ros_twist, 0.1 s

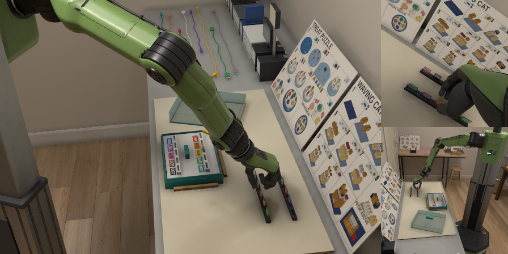R 164 -652 883, 4 6 -100, 44 -90 -4, 16, tips 15 31 124, 24 62 125, 7 62 125, -10 40 66. Base. Camera -890 -872 1789, 77 31 -55, 34 -94 -5

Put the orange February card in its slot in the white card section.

twist: {linear: {x: 0.000, y: 0.000, z: 0.000}, angular: {x: 0.00, y: 0.00, z: 0.00}}
gripper: {position: 0.016}
thumb: {thumb_x: 0.000, thumb_y: 0.000, thumb_z: 0.000}
index: {index_x: 0.000, index_y: 0.000, index_z: 0.000}
middle: {middle_x: 0.000, middle_y: 0.000, middle_z: 0.000}
ring: {ring_x: 0.000, ring_y: 0.000, ring_z: 0.000}
cmd_vel: {linear: {x: 0.000, y: 0.000}, angular: {z: 0.00}}
